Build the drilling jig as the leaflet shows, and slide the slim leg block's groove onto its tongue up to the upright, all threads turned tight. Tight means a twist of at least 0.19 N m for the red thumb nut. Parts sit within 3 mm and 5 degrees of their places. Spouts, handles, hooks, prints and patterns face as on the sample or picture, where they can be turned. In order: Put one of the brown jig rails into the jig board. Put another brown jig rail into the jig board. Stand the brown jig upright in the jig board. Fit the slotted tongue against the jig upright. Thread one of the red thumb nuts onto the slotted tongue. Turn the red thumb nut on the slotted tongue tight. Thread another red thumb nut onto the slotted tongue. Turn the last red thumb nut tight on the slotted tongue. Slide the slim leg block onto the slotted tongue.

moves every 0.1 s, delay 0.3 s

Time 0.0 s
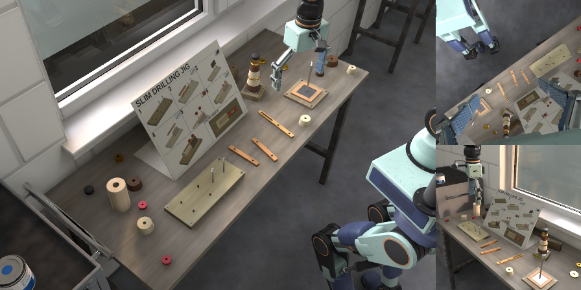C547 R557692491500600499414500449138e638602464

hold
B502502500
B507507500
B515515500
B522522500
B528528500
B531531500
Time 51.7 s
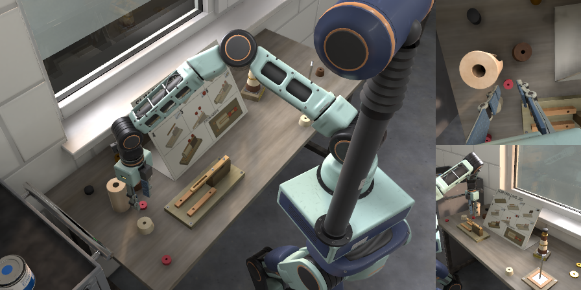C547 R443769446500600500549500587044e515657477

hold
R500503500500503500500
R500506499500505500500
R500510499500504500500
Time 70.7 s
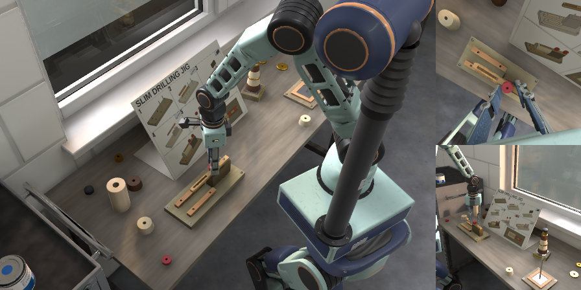C547 R498755468500600500474500596037e539614438

R500500500499444500500
R500500500499445500500
R500500500500445500500
R500500500500445500500
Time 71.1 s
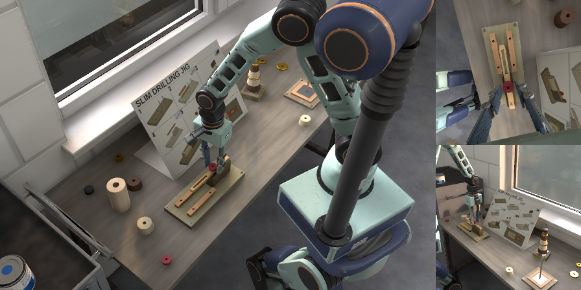C547 R498755468500600500406500535037e542613446

R500500500500445500500
R500500500500445500500
R500500499500444499500
R500500500500444499500
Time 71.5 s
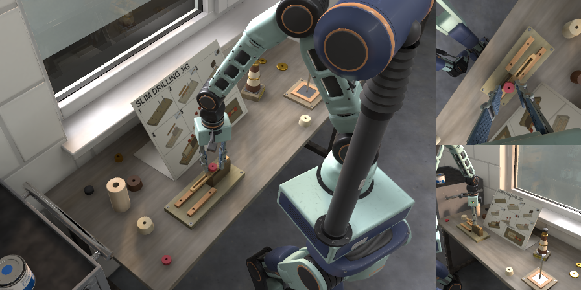C547 R498755468500600500406500465037e544612450

R500500500499445500500
R500500500499445500500
R500500500500444500500
R500500500500445500500
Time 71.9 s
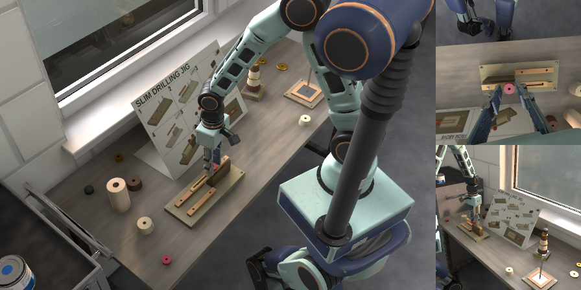C547 R498755468500600501463501407037e547613456

R500500500500446499500
R500500500500446500500
R500500500500444500500
R501501500500444500500
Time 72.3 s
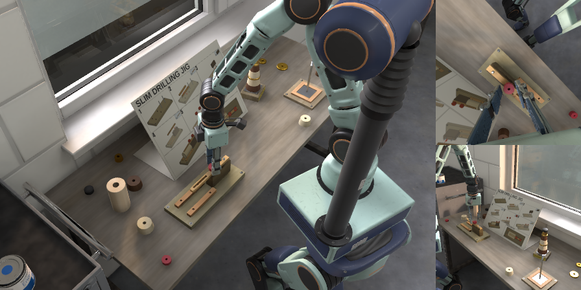C547 R498755468500600500544500410037e549614463

R500501500500445500500
R500500499500445500500
R500500499500445500500
R500500500500445500500
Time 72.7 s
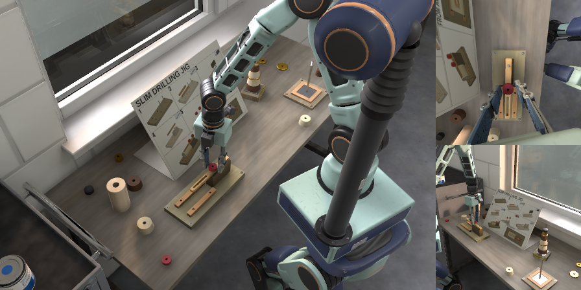C547 R498755468500600500598500481037e553616472

R500500500500446499500
R499500500500446499500
R499500500500447500483
R500500500499461500500
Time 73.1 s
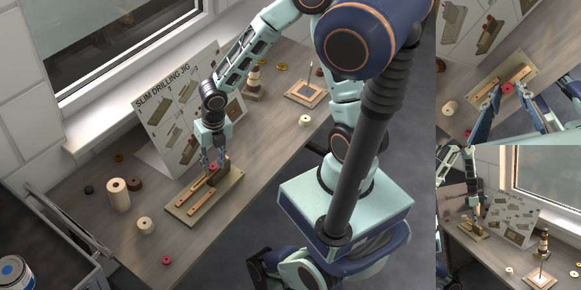C547 R498755468500600500586500551037e555619478

R501500500500477500500
R500501500500490500500
hold
R500501501500500500500
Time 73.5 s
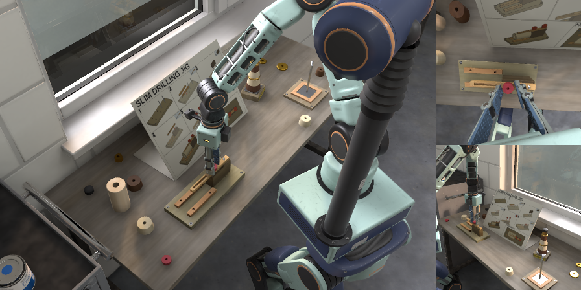C547 R498755468500600500530500595029e558623486

hold
R500501501500501500490
hold
hold
